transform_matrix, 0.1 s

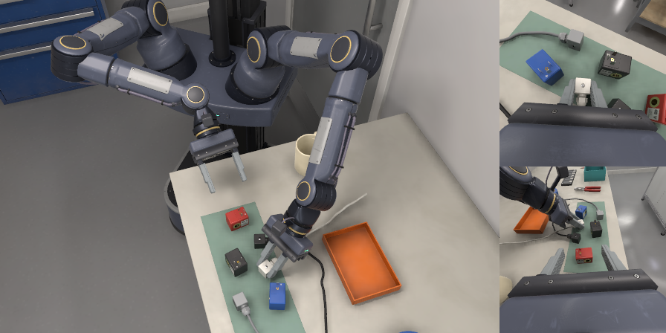R 464 238 120, 60 62 -50, 72 -69 0, 72. L 595 392 22, 56 -30 -78, -47 -88 0, 27. Camera 1063 558 1048, -56 -24 -79, -37 93 -2
right matrix: 0.345 0.723 0.598 0.464 0.365 -0.690 0.624 0.238 0.865 0.003 -0.502 0.120; gripper: 0.072
left matrix: 0.685 -0.471 0.556 0.595 -0.365 -0.882 -0.298 0.392 0.631 0.001 -0.776 0.022; gripper: 0.027

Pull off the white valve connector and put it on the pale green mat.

right matrix: 0.344 0.724 0.598 0.463 0.366 -0.690 0.625 0.239 0.865 0.004 -0.502 0.135
left matrix: 0.685 -0.470 0.557 0.594 -0.365 -0.883 -0.297 0.392 0.631 0.000 -0.776 0.020; gripper: 0.043
